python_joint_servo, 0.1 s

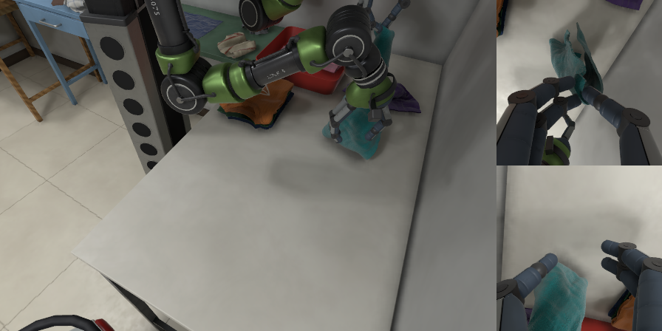R joints 3 0 122 8 -83 170, 502 -229 203, 0 0 -100, -99 -15 0, 52, tips 0 -35 145, 12 34 146, -12 34 147. L joints -38 23 120 -31 -100 -154, 521 -30 366, 17 -2 -98, 98 10 17, 3, tips 0 12 145, 12 -13 147, -12 -3 146. Torso joints 709. Base. Camera 364 -755 659, -13 64 -76, 98 20 0
right.servo_j([0.054, 0.006, 2.129, 0.135, -1.445, 2.966])
right.gripper.move(0.052)
right.move_thumb(0.000, -0.035, 0.145)
right.move_index(0.012, 0.034, 0.146)
right.move_middle(-0.012, 0.034, 0.147)
left.servo_j([-0.655, 0.406, 2.103, -0.541, -1.749, -2.684])
left.gripper.move(0.003)
left.move_thumb(0.000, 0.012, 0.145)
left.move_index(0.012, -0.013, 0.147)
left.move_middle(-0.012, -0.003, 0.146)
torso.move(0.709)
base.move(0.000, 0.000, 0.000)

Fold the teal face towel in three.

right.gripper.move(0.053)
left.servo_j([-0.655, 0.404, 2.107, -0.542, -1.752, -2.685])
left.gripper.move(0.000)
left.move_thumb(0.000, 0.001, 0.141)
left.move_index(0.012, -0.002, 0.143)
left.move_middle(-0.012, 0.005, 0.142)
